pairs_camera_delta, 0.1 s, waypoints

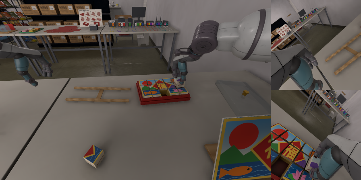R 240 -63 620, 12 82 56, -12 -54 83, 39, tips 22 27 153, 30 87 155, 6 88 155. L -422 -56 506, 0 77 63, -16 63 -76, 52, tips 21 -21 153, 30 -94 155, 5 -94 155. Base. Camera 430, 0 -77 -63

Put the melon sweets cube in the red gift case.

R: position x=-3 y=+3 z=+6 rotation rx=+0.3 ry=+0.0 rz=+0.1 grip=-14 thumb thumb_x=+1 thumb_y=+10 thumb_z=-3 index index_x=+0 index_y=-8 index_z=-2 middle middle_x=+0 middle_y=-4 middle_z=-1 | L: position x=+0 y=+0 z=+0 grip=+1 thumb thumb_x=+0 thumb_y=+0 thumb_z=+0 index index_x=+0 index_y=+0 index_z=+0 middle middle_x=+0 middle_y=+0 middle_z=+0 | base forward=+0 left=+0 turn_left=+0.0
